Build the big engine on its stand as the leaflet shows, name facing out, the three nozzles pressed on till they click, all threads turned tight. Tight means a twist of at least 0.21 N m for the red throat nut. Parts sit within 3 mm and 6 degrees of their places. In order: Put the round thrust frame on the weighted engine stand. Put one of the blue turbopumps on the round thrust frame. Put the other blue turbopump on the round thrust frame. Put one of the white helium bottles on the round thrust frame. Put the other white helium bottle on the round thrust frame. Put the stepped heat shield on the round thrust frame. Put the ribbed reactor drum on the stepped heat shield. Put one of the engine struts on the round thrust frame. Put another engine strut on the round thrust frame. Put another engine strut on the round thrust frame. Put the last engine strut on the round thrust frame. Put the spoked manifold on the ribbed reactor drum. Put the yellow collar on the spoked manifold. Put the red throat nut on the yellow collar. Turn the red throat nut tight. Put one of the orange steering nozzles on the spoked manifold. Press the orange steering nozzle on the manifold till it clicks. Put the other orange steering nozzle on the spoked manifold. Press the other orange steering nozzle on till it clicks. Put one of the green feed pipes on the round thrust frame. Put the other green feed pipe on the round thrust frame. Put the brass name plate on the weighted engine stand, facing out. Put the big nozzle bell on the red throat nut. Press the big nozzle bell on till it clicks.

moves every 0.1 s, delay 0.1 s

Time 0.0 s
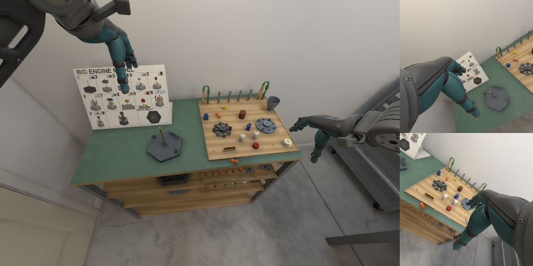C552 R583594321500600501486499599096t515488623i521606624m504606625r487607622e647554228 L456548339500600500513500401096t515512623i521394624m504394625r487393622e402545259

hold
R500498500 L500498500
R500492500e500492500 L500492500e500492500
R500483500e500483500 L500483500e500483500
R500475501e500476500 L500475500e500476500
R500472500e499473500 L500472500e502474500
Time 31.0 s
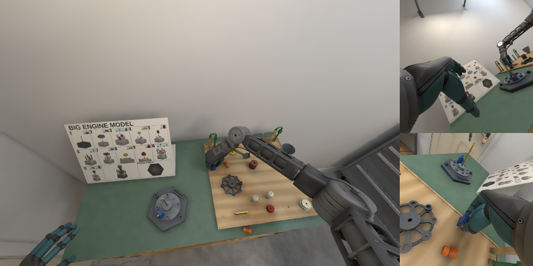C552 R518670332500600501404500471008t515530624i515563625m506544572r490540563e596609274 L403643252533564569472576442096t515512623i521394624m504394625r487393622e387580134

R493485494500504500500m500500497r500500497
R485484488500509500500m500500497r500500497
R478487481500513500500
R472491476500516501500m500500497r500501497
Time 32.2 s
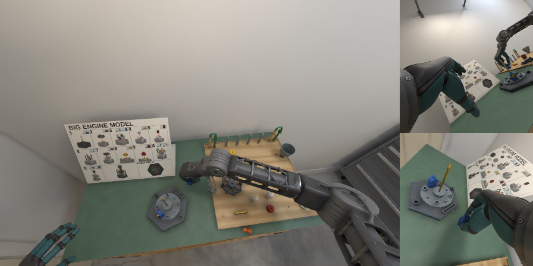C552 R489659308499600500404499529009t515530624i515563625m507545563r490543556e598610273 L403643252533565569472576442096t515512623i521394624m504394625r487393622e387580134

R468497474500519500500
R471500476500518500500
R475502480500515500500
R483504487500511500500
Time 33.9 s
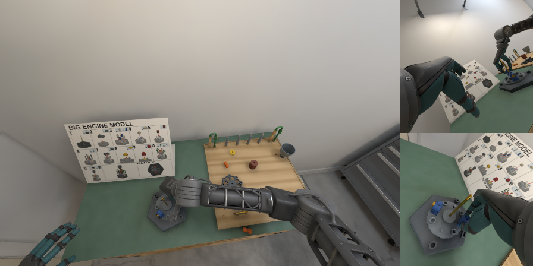C552 R473664295504600498420504560009t515530624i515564625m507545563r490543556e581620272 L403643252533564569472576442096t515512623i521394624m504394625r487393622e387580134

R500505500
hold
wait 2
R500500500t501508498i501493498
R500499500t500499500i500499500
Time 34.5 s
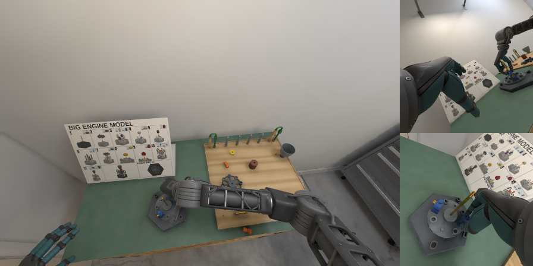C552 R473666295504600498420504560009t515530624i515564625m507545563r490543556e581621271 L403643252533564569472576442096t515512623i521394624m504394625r487393622e387580134

Rt500498500i500502500
R500498500t500496500i500504500
R500495500t500490500i500510500m500500502r500499502
R502490500t500484500i500516500m500501504r500499505
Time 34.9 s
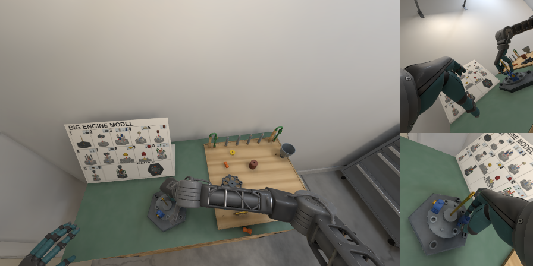C552 R473665295504600498420504560014t515526624i515567625m507545563r490543556e581621271 L403643252533564569472576442096t515512623i521394624m504394625r487393622e387580134

R510481500500497500500t500488500i500512500m500498508r500498506e512489505
R521475500500494501500m500498508r500499506e523484505
R536479500500489501500r500499505
R547488500500485501500m500500503
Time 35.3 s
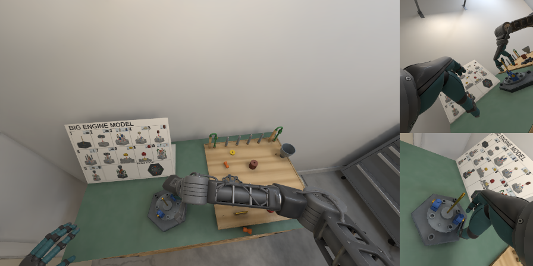C552 R478658295503600499417503555034t515513624i515581625m507543572r490540563e586617273 L403643252533564569472576442096t515512623i521394624m504394625r487393622e387580134

R555496499500483500500
R558499499500483500500
R559502499500482500500
R558503499499482501500
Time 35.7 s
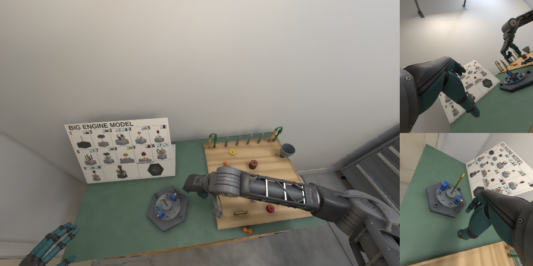C552 R497656295503600500407502538034t515512624i515581625m507543574r490540566e607610268 L403643252533564569472576442096t515512623i521394624m504394625r487393622e387580134

R558502500499482501500
R558502500500482501500
R558502499500481501500
R558503499499481500500
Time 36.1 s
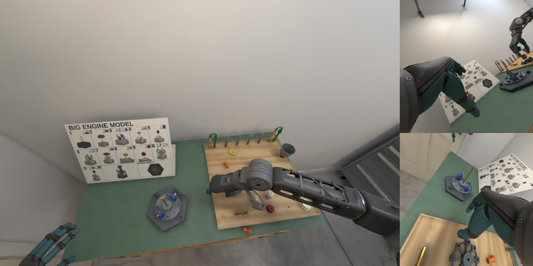C552 R524657295501600501401501510034t515512624i515581625m507543574r490540566e626601257 L403643252533564569472576442096t515512623i521394624m504394625r487393622e387580134

R558502500499481500500
R558502499500482500500
R556503499500483501500
R550505499499484501500
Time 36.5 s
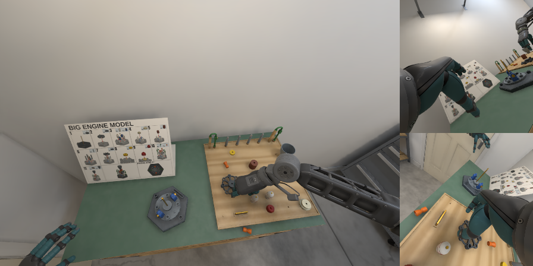C552 R547657295500600502401501485034t515512624i515581625m507543574r490540566e636593246 L403643252533564569472576442096t515512623i521394624m504394625r487393622e387580134

R537505500499488500500
R522504500500492500500
R510503500
hold
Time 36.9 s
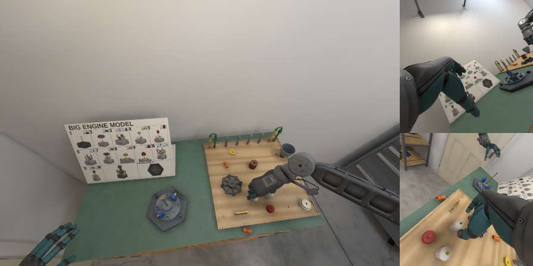C552 R560659295499600501404500472034t515512624i515581625m507543574r490540566e640589241 L403643252533564569472576442096t515512623i521394624m504394625r487393622e387580134

hold
hold
R500508500500500499500t500505500i500495500
R500516500
R500520500t500505500i500495500e497504505
